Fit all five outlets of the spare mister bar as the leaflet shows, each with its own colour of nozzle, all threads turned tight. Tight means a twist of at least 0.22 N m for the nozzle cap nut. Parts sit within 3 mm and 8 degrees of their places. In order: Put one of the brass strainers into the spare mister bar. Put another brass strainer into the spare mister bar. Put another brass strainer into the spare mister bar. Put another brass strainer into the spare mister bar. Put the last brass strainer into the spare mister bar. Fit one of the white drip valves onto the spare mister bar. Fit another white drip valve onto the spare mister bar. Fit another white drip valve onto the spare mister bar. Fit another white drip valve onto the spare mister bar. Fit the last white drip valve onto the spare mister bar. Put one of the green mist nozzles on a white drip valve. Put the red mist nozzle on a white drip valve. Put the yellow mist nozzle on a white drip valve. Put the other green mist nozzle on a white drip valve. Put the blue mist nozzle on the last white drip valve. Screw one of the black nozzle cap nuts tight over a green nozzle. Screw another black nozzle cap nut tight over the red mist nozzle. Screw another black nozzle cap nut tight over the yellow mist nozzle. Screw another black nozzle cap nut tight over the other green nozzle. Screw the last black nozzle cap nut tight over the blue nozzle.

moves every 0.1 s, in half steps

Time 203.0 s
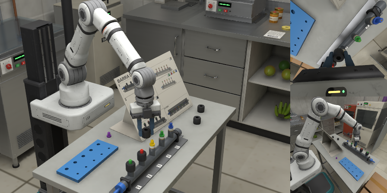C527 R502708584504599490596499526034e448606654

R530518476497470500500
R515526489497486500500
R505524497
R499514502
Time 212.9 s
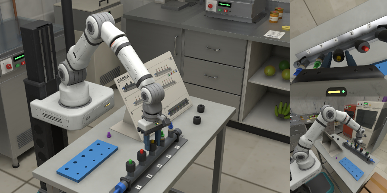C527 R507721581500600500431500428043e455616645

R497500500500376500500
R500498500500376500500
R500498500500376500500
R500500500500376500500
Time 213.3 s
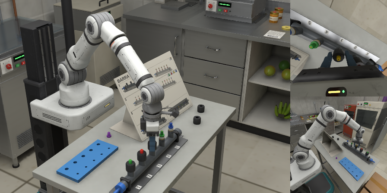C527 R506721581500600500513500401043e455616645

R500500500500380500500
R500500500500398500500
R500500500500422500485
R500500500500456500500
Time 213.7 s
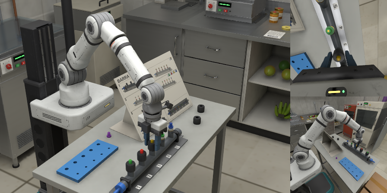C527 R507721581500600500576500435042e455616645

hold
hold
R498498499500508500500
R500500500500550500500
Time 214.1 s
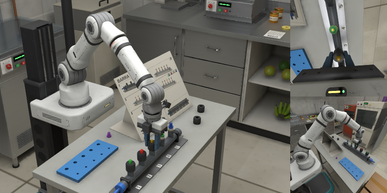C527 R507721581500600500580500439034e455616645

R500500500500596500490
R500500500500620500500
R500500500500622500500
R500500500500622500500
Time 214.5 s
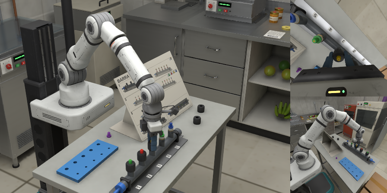C527 R506721581500600500515500401034e455616644

R500500500500624500500
R500500500500624500500
R500500500500624500500
R501500498499624502500
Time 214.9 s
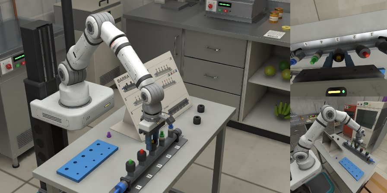C527 R507721581500600500433500426034e455616644

R501500498500624503500
R501500498500624500500
R500500497499624502500
R500500497499624502500
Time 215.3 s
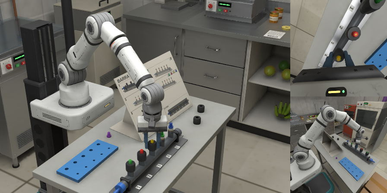C527 R507721581500600500400500506034e456616644

R500500497499624502500
R500500497499624502500
R500500497499624502500
R500500497500624503500
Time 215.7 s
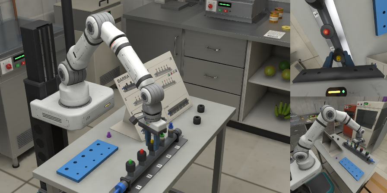C527 R507721581500600500442500582034e455616644

R498500499500624503500
R498500499499624502500
R498500499500620500500
R498500499500602500500
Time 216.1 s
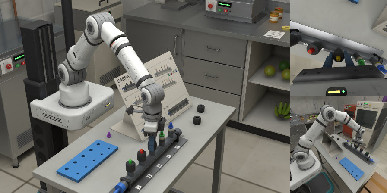C527 R507721581500600500526500596034e456616644

R498500499499578502500
R498500499499544502500
R498498499500516500500
hold
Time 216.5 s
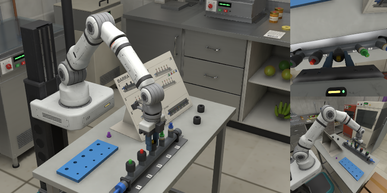C527 R507721581500600500559500581034e455616644

hold
R498498499500500500510
R498498499499500502509
hold
R498500499500498500500
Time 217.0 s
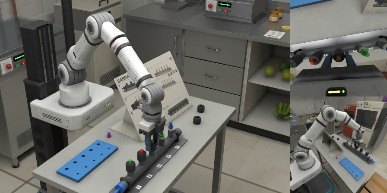C527 R506721580500600500560500580043e456616644

R500500500500490500500
R500500500502450501500
R500500500500406500500
R500500500501382498500
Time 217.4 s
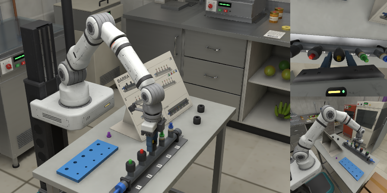C527 R507721580500600500529500596043e456616644

R499498502501376498500
R500498500500376500500
R500500500500376500500
R502500501500376500500
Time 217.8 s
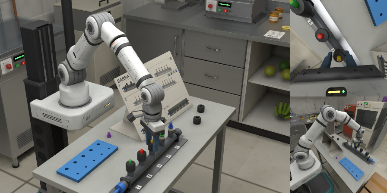C527 R506721580500600500454500589043e456616644

R500500500501376498500
R499500502501376498500
R499500502500378500500
R500500500500378500500
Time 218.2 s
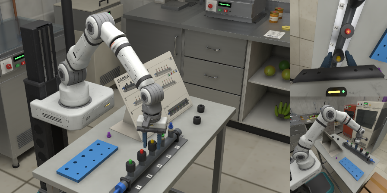C527 R506721581500600500400500508043e455616644

R500498500500376500500
R500500500500376500500
R499500502500376500500
R499500502500376500500
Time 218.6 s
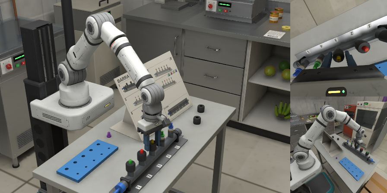C527 R507721581500600500431500428043e456616644

R500498500500376500500
R500498500500376500500
R500500500500376500500
R500500500500378500500
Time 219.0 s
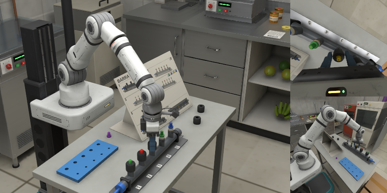C527 R507721581500600500513500401043e456616644

R498500499500380500500
R500500500500398500500
R500500500500422500485
R500498500500456500500
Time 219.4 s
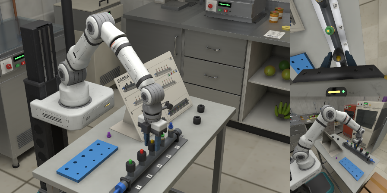C527 R506721581500600500572500431043e456616644

hold
hold
R500500500500508500500
R500500500500550500500
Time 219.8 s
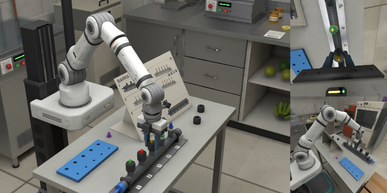C527 R506721581500600500579500439034e456616644

R500500500500596500490
R500500500500618500500
R500500500500622500500
R500500500500624500500
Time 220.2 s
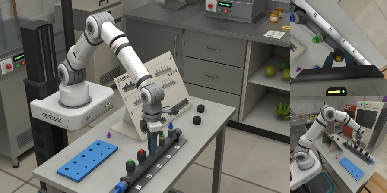C527 R506721581500600500516500401034e456616644

R500500500500624500500
R500500500499624502500
R501500498499624502500
R501500498499624502500
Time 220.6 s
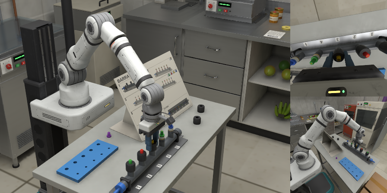C527 R506721581500600500433500426034e456616644

R501500498499624502500
R500500497499624502500
R500500497499624502500
R500500497500624503500
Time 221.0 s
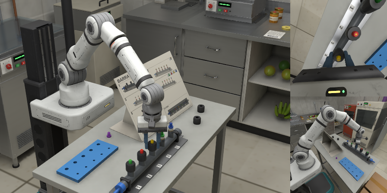C527 R507721581501600500400501506034e455616644

R500500497500624503500
R500500497499622502500
R500500497499622502500
R500500497500624503500
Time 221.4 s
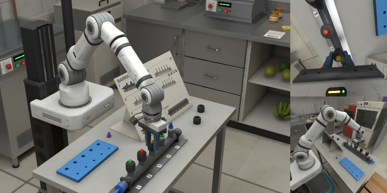C527 R507721581501600500442500581034e456616644

R498500499500624503500
R498500499499624502500
R498500499500620500500
R498500499500602500500
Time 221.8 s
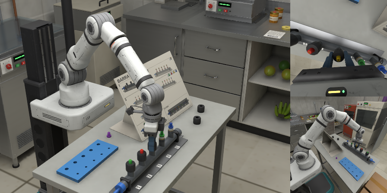C527 R507722581500600500526500597034e456616644

R498500499499578502500
R498500499502544501500
R498500499502516501500
hold
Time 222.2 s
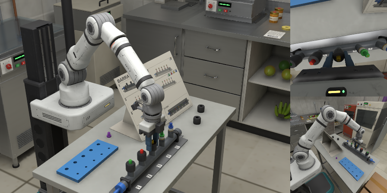C527 R507722581500600500559500581034e456617644

R498500499500500500500
hold
hold
R498500499500500500510
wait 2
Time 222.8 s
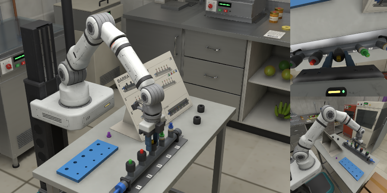C527 R507722581500600500560500580041e456617644

hold
R500498500500490500500
R500498500500450500500
R500500500500404500500
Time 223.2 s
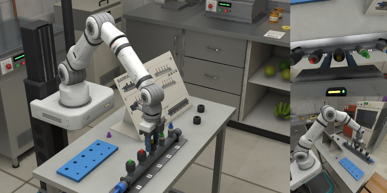C527 R506721580500600500548500588044e456617644

R500500500500382500500
R500500500500376500500
R499500502500376500500
R500500503501376498500
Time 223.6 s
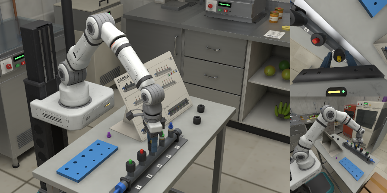C527 R506722580500600500464500593044e456617644

R500498500501376498500
R500498500500376500500
R500500500500378500500
R502500501500378500500
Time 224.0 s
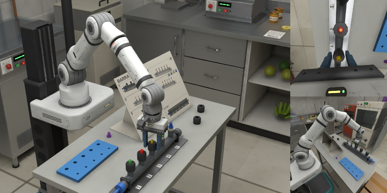C527 R507721581500600500405500530044e456616644

R500500500500376500500
R499500502500376500500
R499500502503376500500
R500498500503376500500
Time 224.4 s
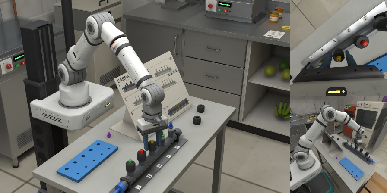C527 R507722581500600500417500445044e456616644

R498500499500376500500
R499500502498376499500
R499500502500376500500
R500498500500378500500
